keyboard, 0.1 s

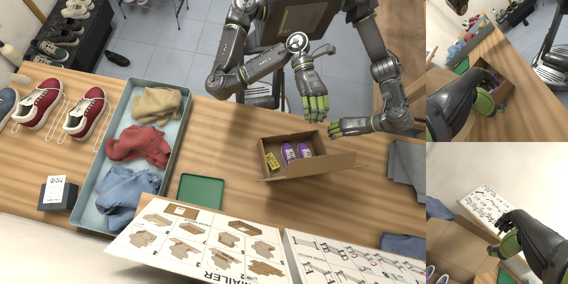R 314 690 346, 12 77 -63, 15 -64 -76, 50, tips 16 14 124, 21 79 125, 4 80 125, -12 80 122, -28 82 109. L 513 925 383, 0 100 1, 98 0 -19, 46, tips 15 -16 124, 21 -77 125, 4 -77 125, -13 -77 122, -28 -79 109. Base. Camera 1078, -1 94 34, 100 1 0

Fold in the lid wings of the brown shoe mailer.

R> a2 f1 s1 L> a2 s1 B 0 -1 0.0
